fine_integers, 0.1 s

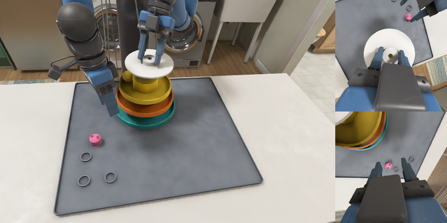R 542 -112 146, 16 19 -97, 90 37 22, 56. L 420 13 217, 43 -24 -87, -50 -87 -1, 43. Base. Camera 955 -62 567, -65 19 -73, 18 98 10
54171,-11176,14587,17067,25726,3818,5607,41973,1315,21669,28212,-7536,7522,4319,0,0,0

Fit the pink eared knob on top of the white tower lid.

55182,-13345,12277,15597,26978,2359,5607,42003,37,21038,28149,-7549,7538,3322,10,-8,0
